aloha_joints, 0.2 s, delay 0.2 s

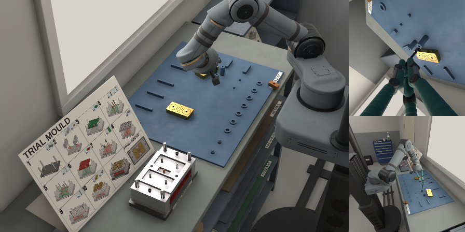R joints 49 -86 47 101 -69 90 37, 477 -123 116, 1 -80 -60, -1 60 -80, 7. Torso joints 782. Base. Camera -127 1411 1331, 34 -66 -67, -89 -45 -1
[0.857, -1.500, 0.815, 1.758, -1.196, 1.569, 0.641, 0.05, 0.782, 0.000, 0.000, 0.000]

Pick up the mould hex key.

[0.855, -1.487, 0.832, 1.751, -1.191, 1.570, 0.642, 0.00, 0.782, 0.000, 0.000, 0.000]
